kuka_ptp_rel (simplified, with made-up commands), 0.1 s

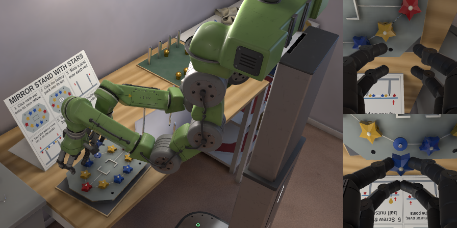R joints -50 29 9 69 128 119 95, 480 202 114, 27 1 -96, -4 100 -1, 17, tips 18 -14 146, 18 18 146, -18 6 144, -18 -5 144. L joints 20 -8 34 90 126 141 17, 460 334 111, 11 3 -99, -3 100 2, 34, tips 18 25 147, 18 -25 146, -18 -24 146, -18 25 146. Torso joints 733. Base. Camera -278 1028 1172, 37 -68 -64, -84 -54 8

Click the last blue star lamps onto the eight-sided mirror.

R: PTP_REL {A1 0.14, A2 0.01, A3 -0.85, A4 -0.49, A5 1.22, A6 -1.98, A7 0.75}
R: GRIP(1.2)
L: GRIP(34.5)
